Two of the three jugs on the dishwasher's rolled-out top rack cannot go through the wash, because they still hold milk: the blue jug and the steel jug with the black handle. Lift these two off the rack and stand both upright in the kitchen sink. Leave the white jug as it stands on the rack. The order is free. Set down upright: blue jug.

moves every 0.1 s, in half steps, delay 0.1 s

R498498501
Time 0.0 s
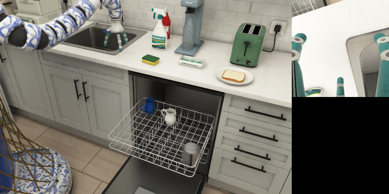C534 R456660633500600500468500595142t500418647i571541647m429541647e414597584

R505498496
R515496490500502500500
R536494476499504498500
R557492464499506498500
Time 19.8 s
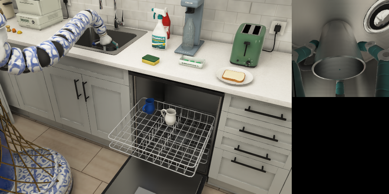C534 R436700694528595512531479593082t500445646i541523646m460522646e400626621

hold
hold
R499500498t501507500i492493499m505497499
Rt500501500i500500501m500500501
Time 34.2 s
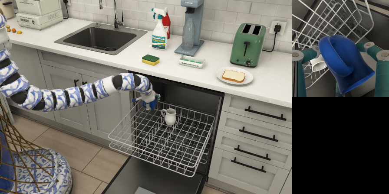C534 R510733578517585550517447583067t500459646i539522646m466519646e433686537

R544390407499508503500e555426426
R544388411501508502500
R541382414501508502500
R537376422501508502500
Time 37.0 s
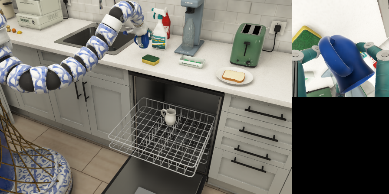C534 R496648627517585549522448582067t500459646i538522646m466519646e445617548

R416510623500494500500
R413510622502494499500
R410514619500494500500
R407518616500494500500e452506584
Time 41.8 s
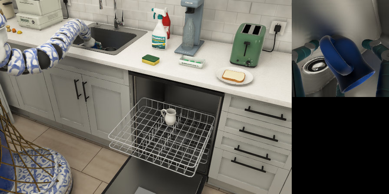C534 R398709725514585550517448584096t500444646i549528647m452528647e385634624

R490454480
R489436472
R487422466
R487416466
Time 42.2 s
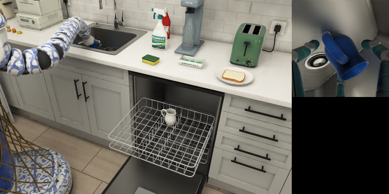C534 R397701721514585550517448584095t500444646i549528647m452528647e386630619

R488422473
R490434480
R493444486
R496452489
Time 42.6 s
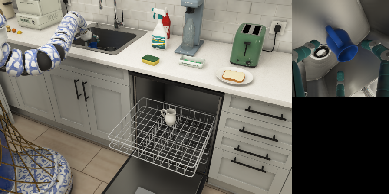C534 R395690717514585550517448584095t500444646i549528647m452528647e386625615

R494454489
R494452489
R493444488
R494436485
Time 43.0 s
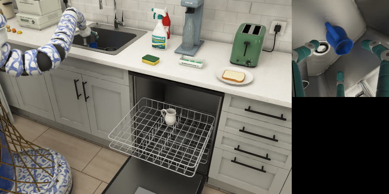C534 R394682715514585550517448584095t500444646i548528647m452528647e386622613

R495430481
R494426479500500500500e467546502
R494416479e455550511
R493416477e443544519
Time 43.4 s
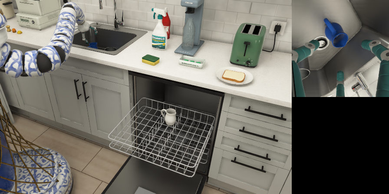C534 R393671713514585550516448584095t500444646i548528647m452528647e384624612

R497424475e446530520
R499444479e456518521
Re475510514
R498486494
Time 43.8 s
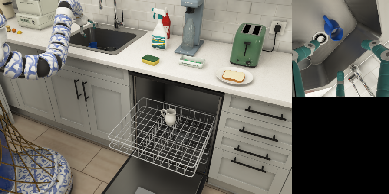C534 R393660710514585551517447583095t500444646i548528647m452528647e376628615

hold
hold
hold
R500498500
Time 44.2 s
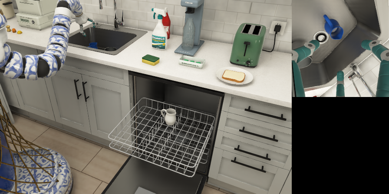C534 R393659709514585550517448584095t500444646i548528647m452528647e376628615

hold
hold
hold
hold
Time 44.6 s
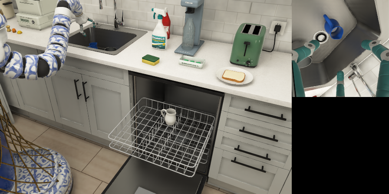C534 R393659710514585550517448584095t500444646i548528647m452528647e376628615

hold
hold
hold
hold
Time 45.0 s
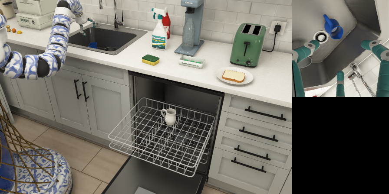C534 R393659710514585550517448584095t500444646i548528647m452528647e376628615

hold
hold
hold
hold
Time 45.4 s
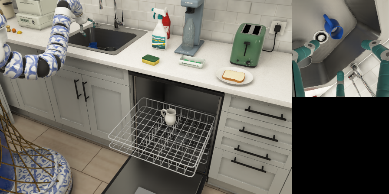C534 R393659710514585550517448584095t500444646i548528647m452528647e376628615

hold
hold
hold
hold
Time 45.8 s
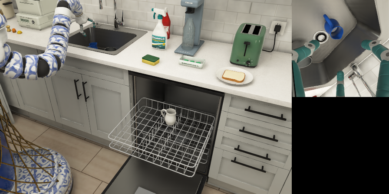C534 R393659710514585550517448584095t500444646i548528647m452528647e376628615

done
